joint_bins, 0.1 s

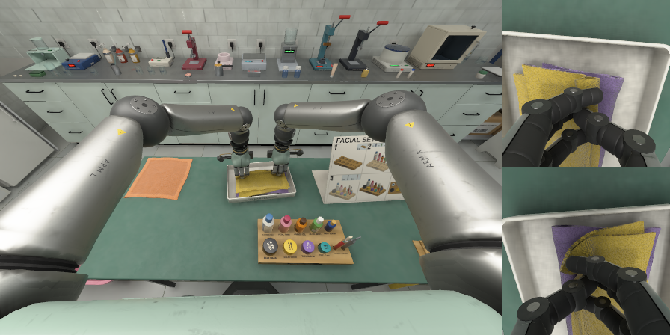R joints 95 13 -124 66 -61 18 -39, 631 -138 63, -1 1 -100, -100 -9 1, 0, tips 0 2 141, 23 -10 139, 0 12 149, -23 -4 143. L joints 94 0 -123 60 -63 20 -21, 617 30 66, -2 0 -100, 100 9 -2, 0, tips 0 -4 139, 23 6 140, 0 -15 150, -23 4 142. Torso joints 784. Base. Camera 134 -2 686, 64 -2 -77, -2 -100 0

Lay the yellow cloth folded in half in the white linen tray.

125 123 126 117 129 132 124 0 128 128 128 128 128 128 128 128 128 128 128 128 125 124 125 118 129 132 124 0 128 128 128 128 128 128 128 128 128 128 128 128 128 128 128 128
